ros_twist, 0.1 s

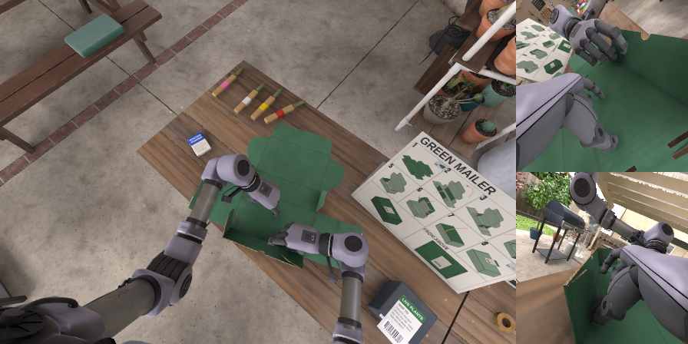R 290 -27 29, -16 51 -85, 6 86 50, 27, tips 15 18 107, 24 76 110, 5 43 75, -11 40 67, -27 38 59. L 396 52 16, -1 0 -100, 14 99 0, 47, tips 15 -4 123, 24 -89 125, 5 -44 75, -11 -40 67, -27 -38 59. Base. Camera 214 18 811, 35 11 -93, 31 -95 0

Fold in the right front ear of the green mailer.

right_twist: {linear: {x: 0.107, y: -0.074, z: 0.069}, angular: {x: -0.03, y: -0.18, z: -0.25}}
right_gripper: {position: 0.028}
right_thumb: {thumb_x: 0.000, thumb_y: 0.000, thumb_z: 0.000}
right_index: {index_x: 0.000, index_y: 0.000, index_z: 0.000}
right_middle: {middle_x: 0.000, middle_y: 0.000, middle_z: 0.000}
right_ring: {ring_x: 0.000, ring_y: 0.000, ring_z: 0.000}
right_little: {little_x: 0.000, little_y: 0.000, little_z: 0.000}
left_twist: {linear: {x: 0.000, y: 0.000, z: 0.000}, angular: {x: 0.00, y: 0.00, z: 0.00}}
left_gripper: {position: 0.047}
left_thumb: {thumb_x: 0.000, thumb_y: 0.000, thumb_z: 0.000}
left_index: {index_x: 0.000, index_y: 0.000, index_z: 0.000}
left_middle: {middle_x: 0.000, middle_y: 0.000, middle_z: 0.000}
left_ring: {ring_x: 0.000, ring_y: 0.000, ring_z: 0.000}
left_little: {little_x: 0.000, little_y: 0.000, little_z: 0.000}
cmd_vel: {linear: {x: 0.000, y: 0.000}, angular: {z: 0.00}}
